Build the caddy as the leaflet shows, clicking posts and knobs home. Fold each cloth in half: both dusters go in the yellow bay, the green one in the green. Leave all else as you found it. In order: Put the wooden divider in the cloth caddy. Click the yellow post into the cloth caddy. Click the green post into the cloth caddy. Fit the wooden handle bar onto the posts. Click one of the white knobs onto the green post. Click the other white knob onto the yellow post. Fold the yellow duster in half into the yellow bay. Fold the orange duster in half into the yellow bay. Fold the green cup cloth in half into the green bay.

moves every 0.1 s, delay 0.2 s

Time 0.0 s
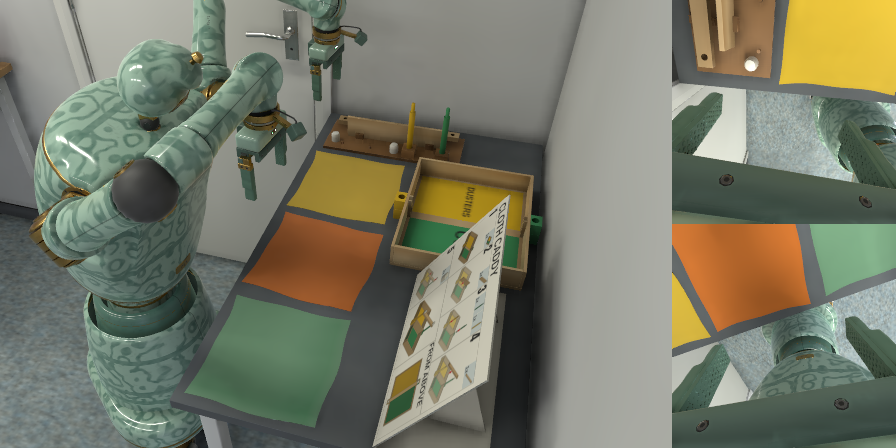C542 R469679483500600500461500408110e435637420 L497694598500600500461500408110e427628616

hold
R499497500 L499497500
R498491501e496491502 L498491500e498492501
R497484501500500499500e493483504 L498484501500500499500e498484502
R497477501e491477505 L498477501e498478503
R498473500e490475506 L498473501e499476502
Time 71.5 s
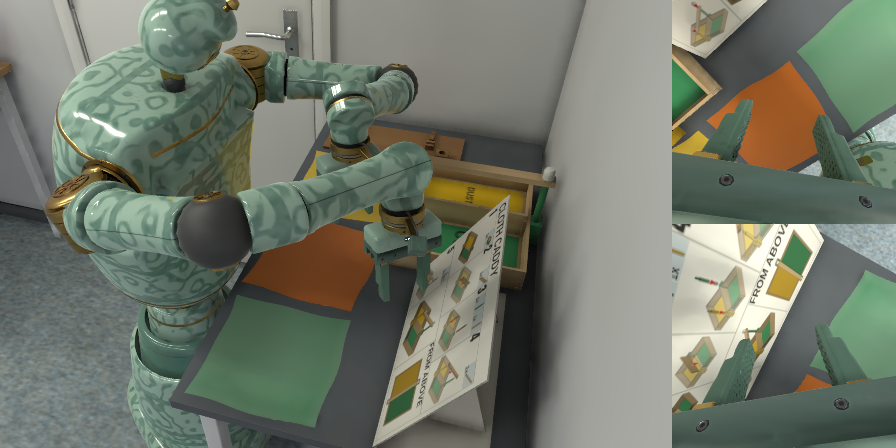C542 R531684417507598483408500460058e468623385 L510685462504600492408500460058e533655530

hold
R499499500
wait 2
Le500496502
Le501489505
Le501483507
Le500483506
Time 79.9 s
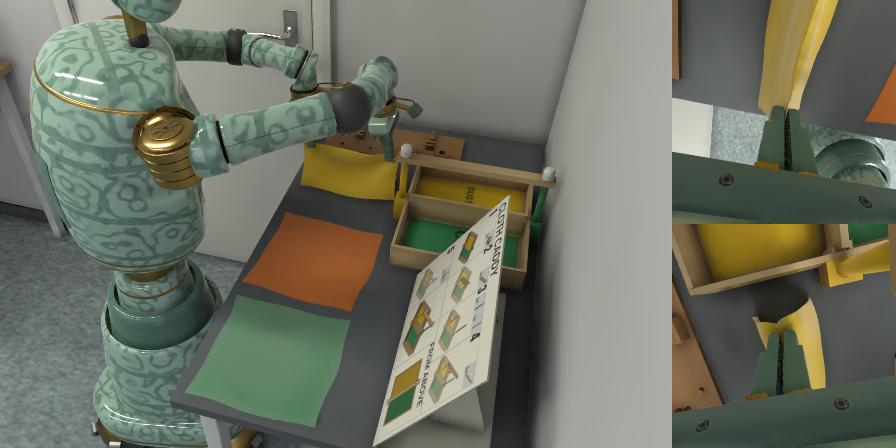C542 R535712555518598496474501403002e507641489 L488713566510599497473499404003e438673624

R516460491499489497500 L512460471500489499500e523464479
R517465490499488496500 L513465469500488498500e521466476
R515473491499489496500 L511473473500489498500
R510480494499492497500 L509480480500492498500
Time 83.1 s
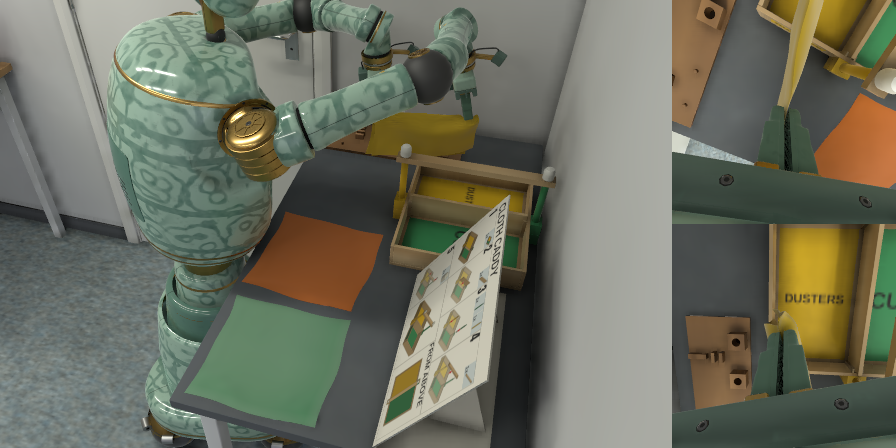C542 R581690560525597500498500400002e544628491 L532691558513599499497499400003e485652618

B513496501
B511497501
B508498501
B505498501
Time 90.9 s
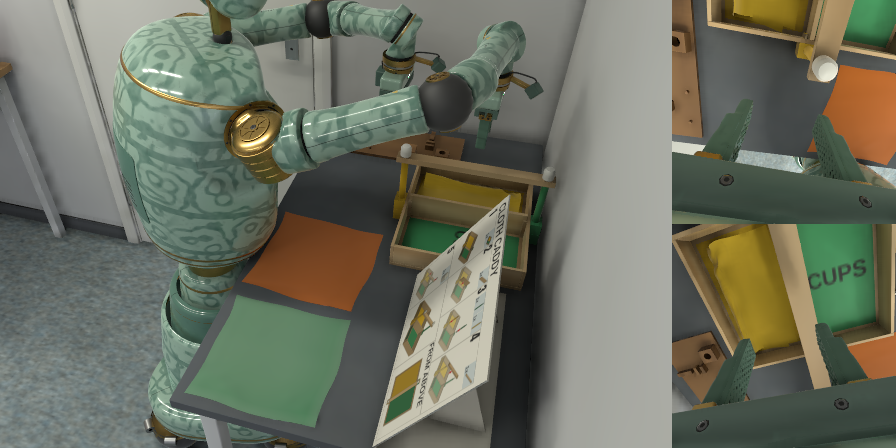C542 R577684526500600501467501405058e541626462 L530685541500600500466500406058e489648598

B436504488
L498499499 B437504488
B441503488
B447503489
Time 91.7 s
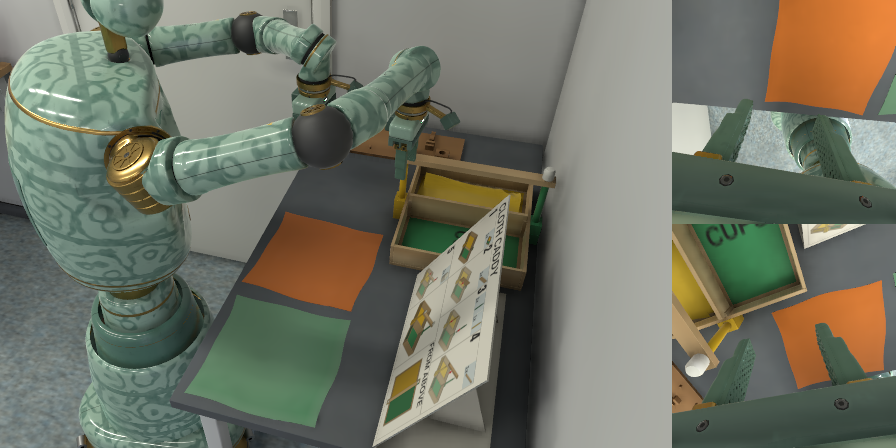C542 R535684499500600501462501408058e496626438 L489685517500600500461500408058e452648577

hold
hold
hold
hold
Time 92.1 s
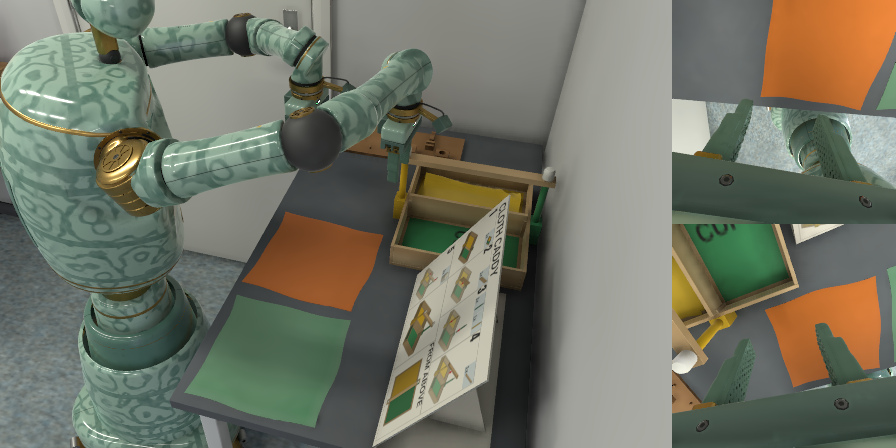C542 R534684499500600501462501408058e494626438 L489686517500600500460500408058e451648577

R499499500
hold
hold
hold
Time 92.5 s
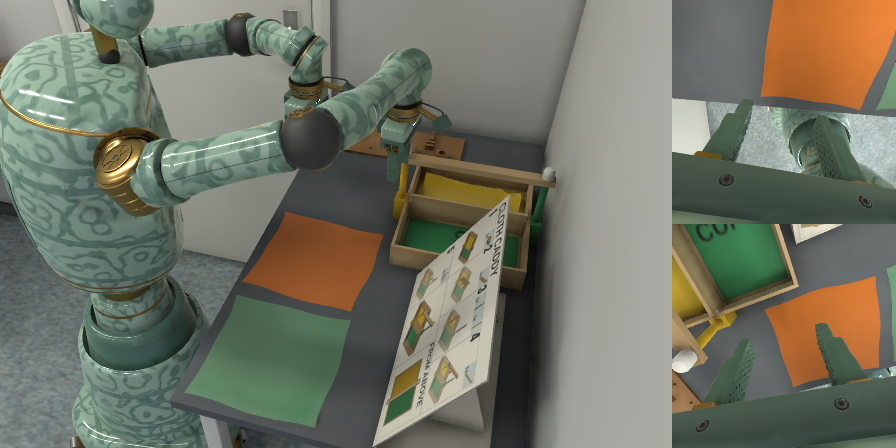C542 R534684499500600501462501408058e494626438 L488685517500600500460500408058e451648577

R494510497 L494510496
R489522493500499500500 L489522491500499500500
R483533489 L484533487500498500500
R480538488500498500500 L480538484500498500500e500529497
R478542487500498500500 L478542483500498500500e499533496
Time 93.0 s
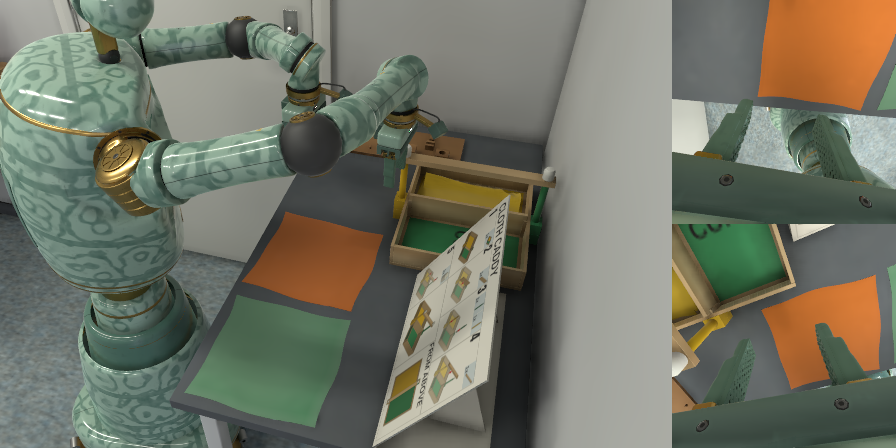C542 R532689498500600501462501407058e494628435 L486690515500600500461500408058e451651577

R478543487500498500500 L478543483500498500500e498532493
R477545486500498500500 L478544483500498500500e496533493
R478544486 L478544483e494533492
R480545488500499500500 L480545485500499500500e492535493
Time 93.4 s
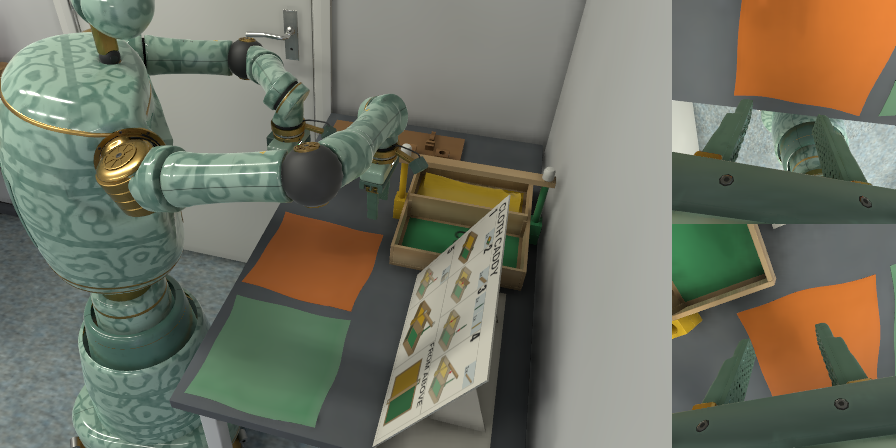C542 R522708491500600501465501406058e495638425 L476709507500600500464500407058e450667574

R485545491500499500500 L485545488500498500500
R490544495500499500500 L490544493
R496539498 L495540497
R499530499 L498532500
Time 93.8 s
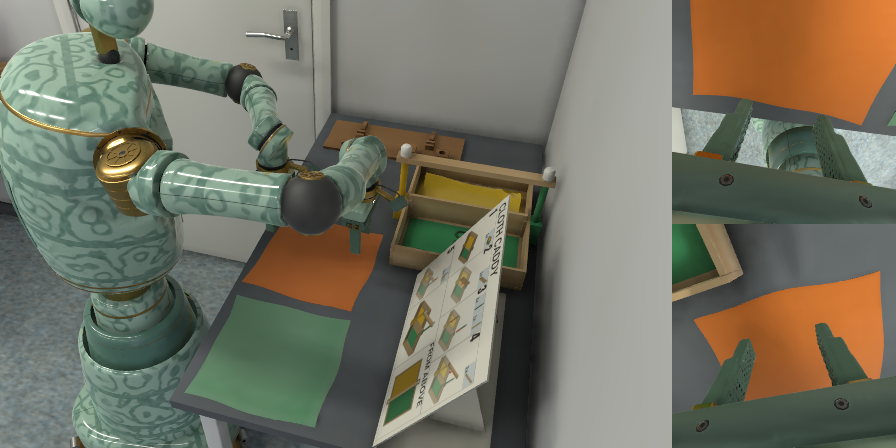C542 R515728487500600500466500406058e495647423 L469728501500600500466500406058e446681570

R499523500 L499524500
R499515500 L500516500
R499511500 L500511500
R500507500 L500508500e495509500
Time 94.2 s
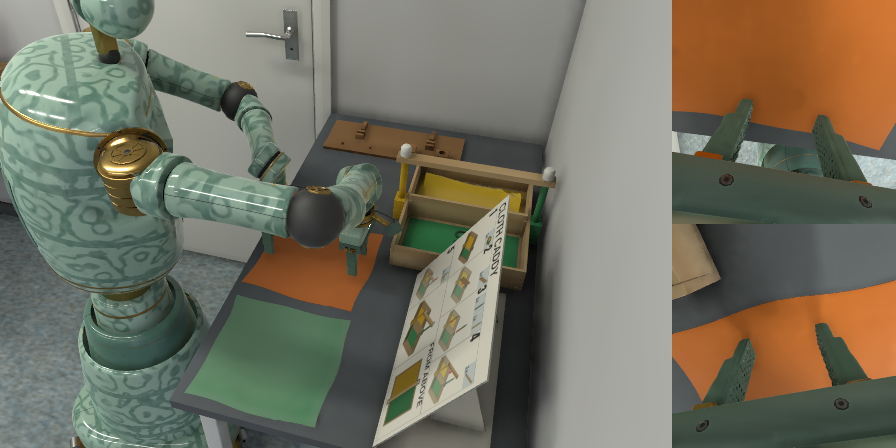C542 R514739487500600501467501406058e496652424 L468740500500600500466500406058e444687570

R500506500 L500506500
R500503500
hold
hold
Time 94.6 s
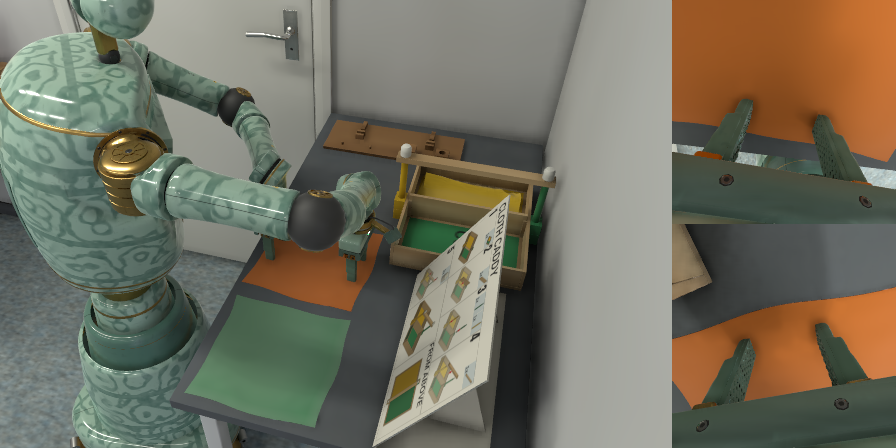C542 R514743487500600501466501406058e496654425 L468744500501600499466500406058e442690569

R500502500500500500490 L499503500500500500490
R501502500500500500490 L499503501500500500490
R501502499500500500490 L498503501500500500490
R502502499500500500490 L498503501500500500490
R502502499500500500490 L498503501500500500490
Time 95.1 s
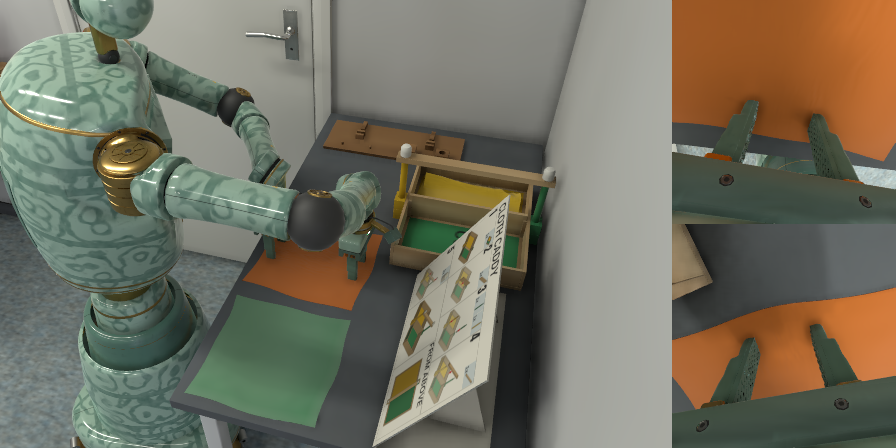C542 R514743487500600501466501406049e496654425 L468744500501600499466499406048e442690569

R502502499500500500490 L498503501500500500490
R502502499500500500490 L497503501500500501490
R502502499500500500490 L497503501500500501490
R502502499500500500490 L497503501500500501490
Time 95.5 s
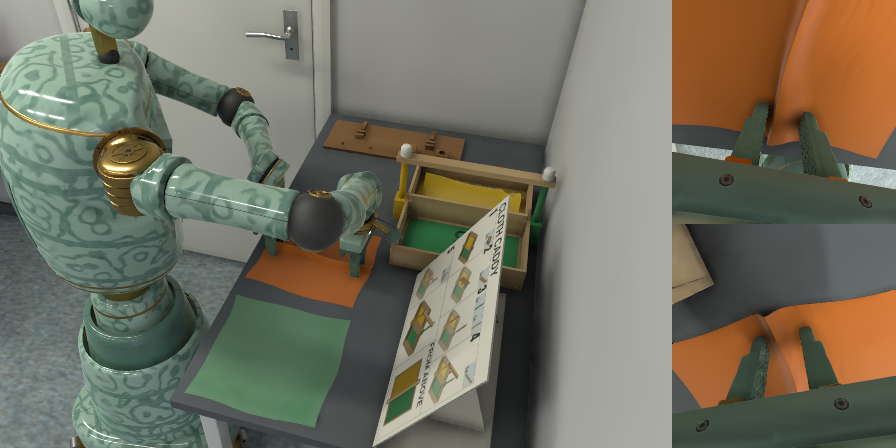C542 R515743487500600501467501406030e496654425 L468744500501600499466499406030e442691570

R502502498500500500490 L497503501500500500490
R503502498500500500493 L497503501500500501490
R503502498500500499494 L496503501500500501493
L497503501500500501493
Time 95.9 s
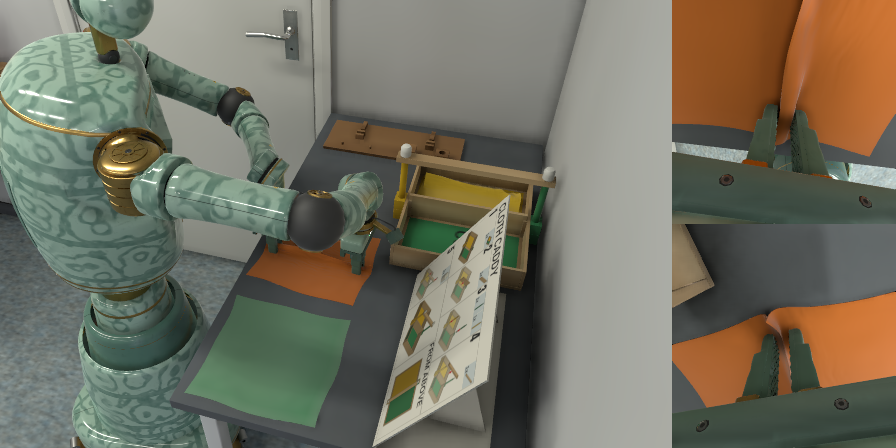C542 R515743487499600501467501406005e496655425 L467744501502600499466499406013e442691570

L497504501501500501494
R502502498499500500500 L497503501501500501494
L497503501500500501494
hold
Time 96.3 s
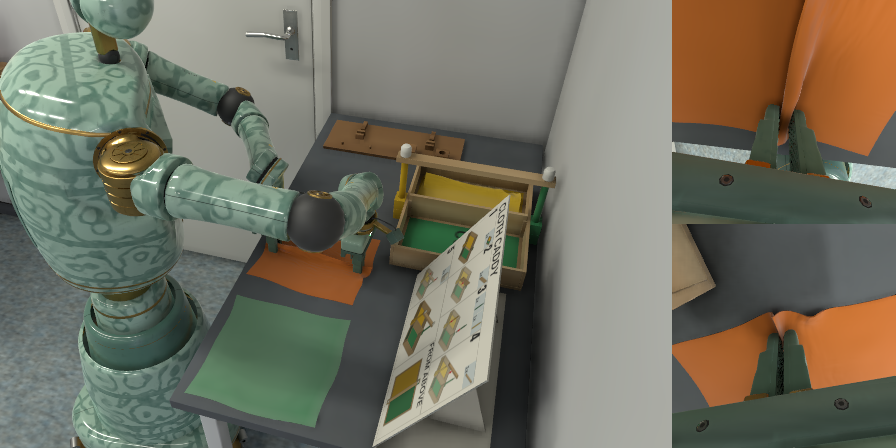C542 R515743487500600501467501406003e496655425 L467744501502600499466500406011e442690570

R502501498 L497502501
R500493499 L499494500
R499483499 L500484499
R499468500 L500469499
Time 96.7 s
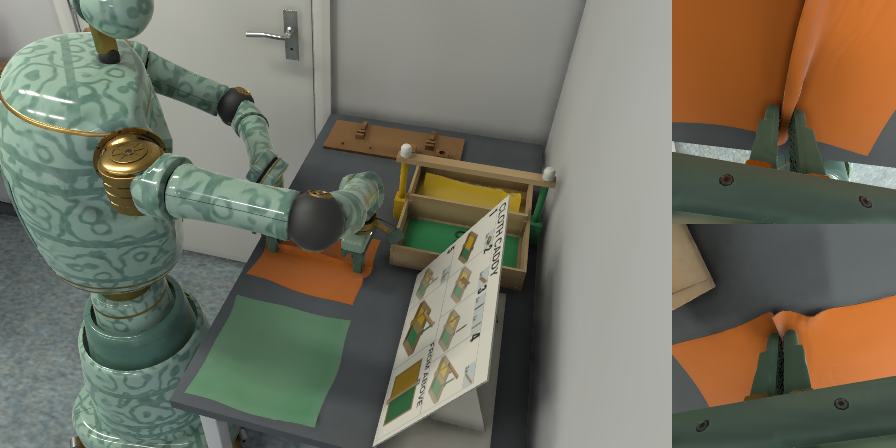C542 R515743487499600501467501406003e496654425 L467744501501600499466499406011e442690571

R499458500 L500458500
R500453500 L500452500e513467502
R500451500 L500451500e512465501
R501449501 L501450501e511462501
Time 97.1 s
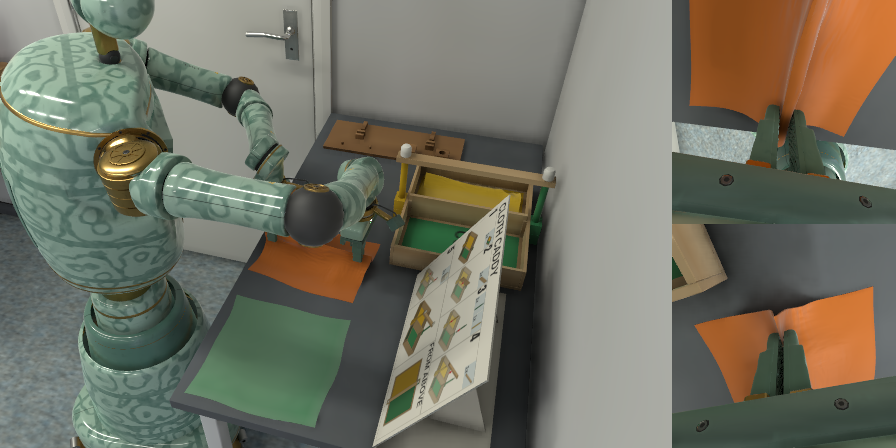C542 R515729486500600501467501406003e494646421 L468730501501600499466499406011e447679572

R504448503500500499500 L503449502e509460502
R509450507499499498500 L509451506500499499500e507462503
R514453510498499498500 L514454509e504465505
R519456514498499497500 L519456512500499499500e502467506
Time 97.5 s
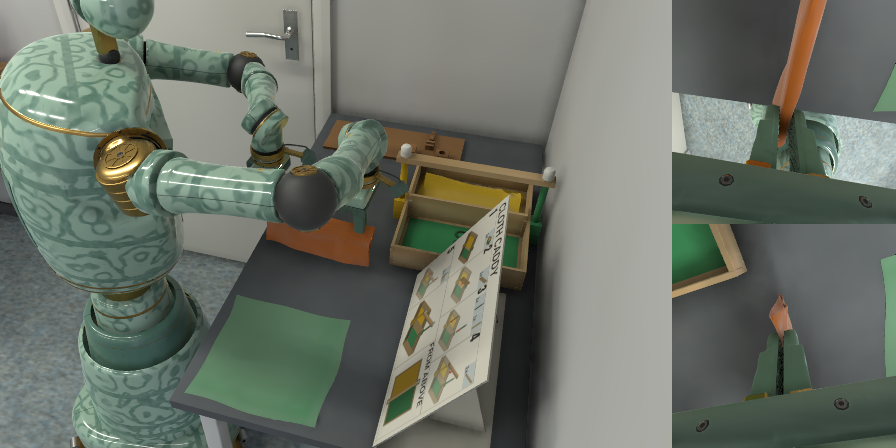C542 R516708487501600501467501406003e492635420 L469709502501600499466499406011e451663573

R523457515499499496500 L522457513499499498500e500470506
R524458515499499496500 L523458514499499498500e499472505
R524458516498499496500 L523459514499499498500e498473504
R523460516498499495500 L523460514500499497500e498474501
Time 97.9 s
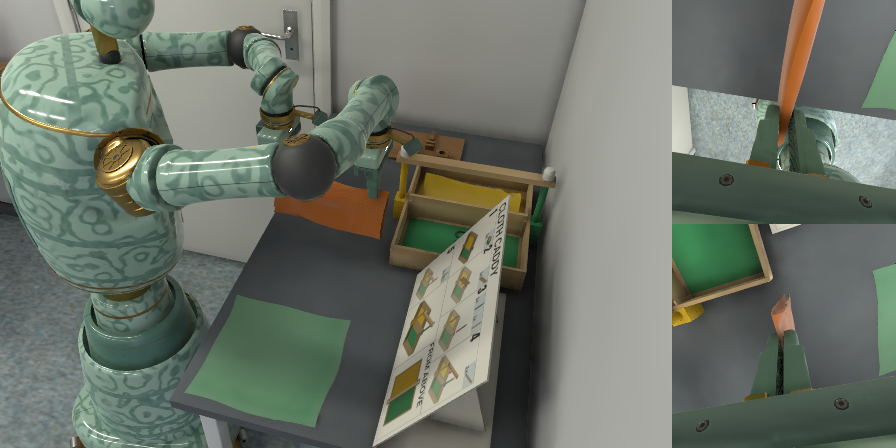C542 R525689493506600499469501405003e492626429 L477691507503600498468500405011e451650575

R523460516499499495500 L523459514500499497500
R523461514499499495500 L522460513499499498500
R522462513499499496500 L520463512499499498500
R518468512499500496500 L517469511
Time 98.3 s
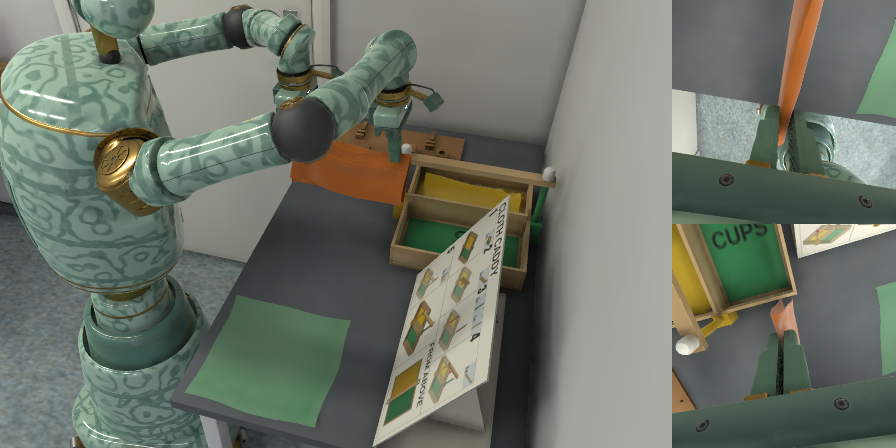C542 R535672500512599497470501405003e491618440 L487674513506600498469500405011e450638575

R512477509499500497500 L512477508500500498500
R507487505 L507487504
hold
hold
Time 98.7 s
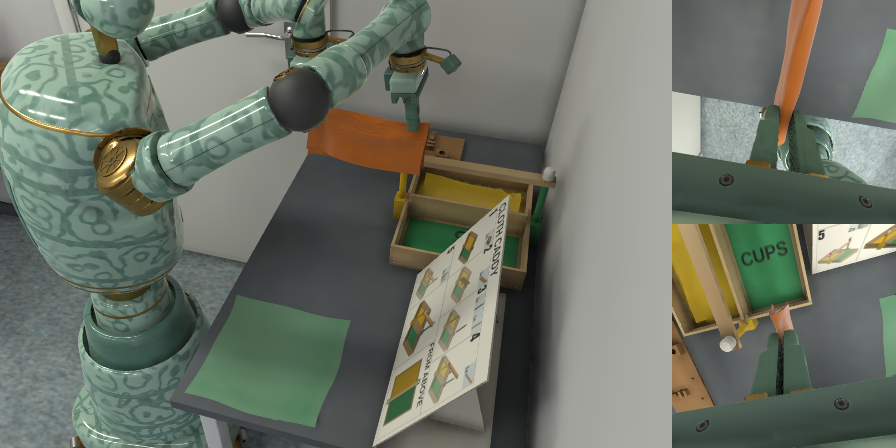C542 R541660504516599496471501404003e490614449 L494662517508600497470500405011e449632573

hold
hold
hold
hold
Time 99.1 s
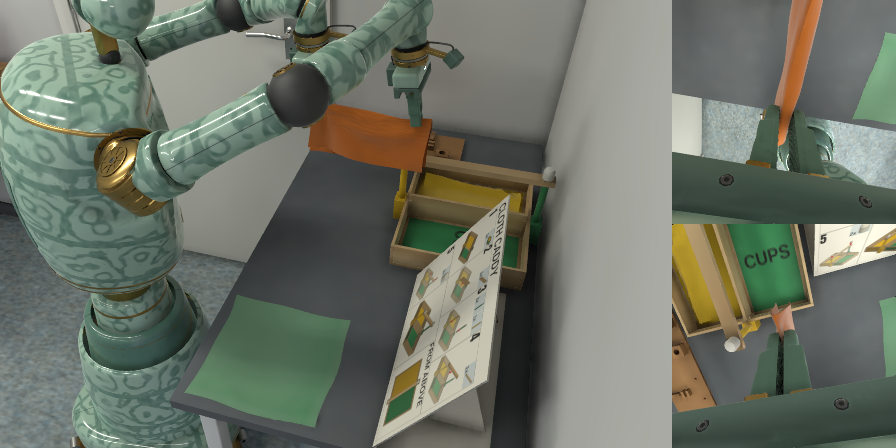C542 R542660504516599496471501404003e490614449 L495662517509600498470500405011e449632573

hold
B502500500
B505500500
B507501500
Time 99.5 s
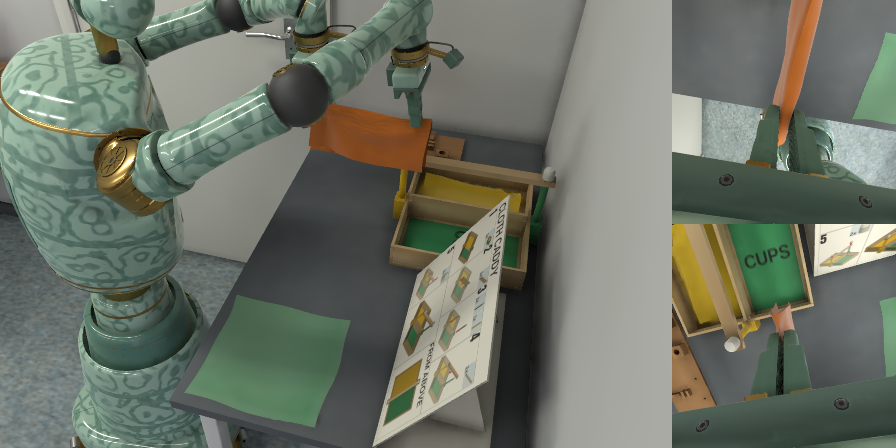C542 R542660504516599496471501404003e490614449 L495662517509600498470500405011e449632573

B509501500
B510501500
B512501500
B513502500
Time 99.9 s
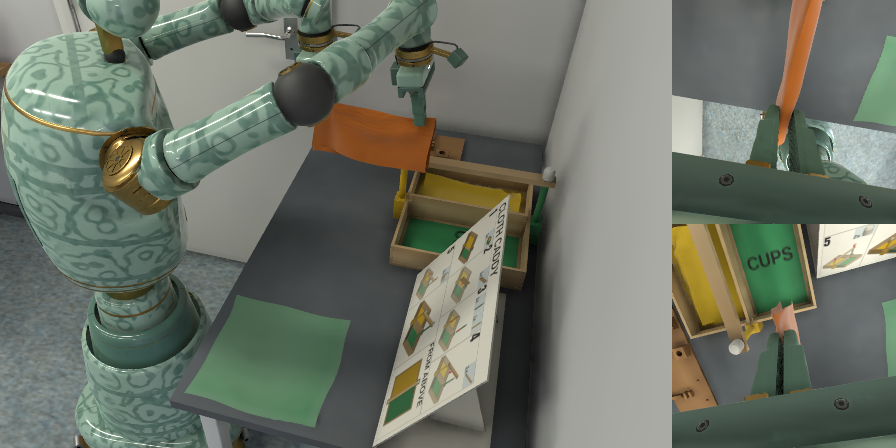C542 R545660506516599496471501404003e493614451 L498662519509600498470500405011e452632575

B515502500
B517502500
B518501500
B519502500
